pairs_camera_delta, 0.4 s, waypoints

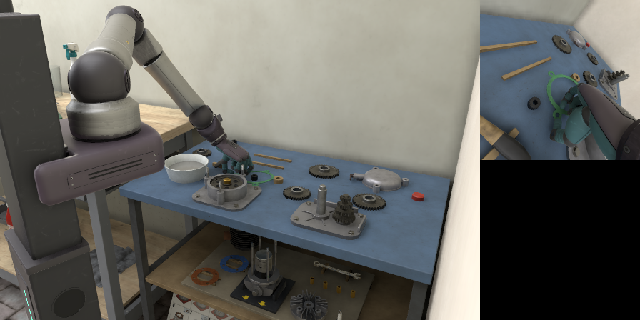R -7 54 1361, 1 92 38, 97 7 -21, 13, tips 17 25 107, 18 62 108, 7 44 65, -10 40 58, -21 40 53. Base. Camera 572, -1 -92 -38

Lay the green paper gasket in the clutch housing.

position x=-1 y=-42 z=-18 rotation rx=-1.1 ry=+4.6 rz=-0.3 grip=-13 thumb thumb_x=+0 thumb_y=+1 thumb_z=-1 index index_x=+1 index_y=-5 index_z=-2 middle middle_x=+0 middle_y=+1 middle_z=-1 ring ring_x=+0 ring_y=+2 ring_z=-1 little little_x=+0 little_y=+1 little_z=-1 | base forward=+0 left=+0 turn_left=+0.0
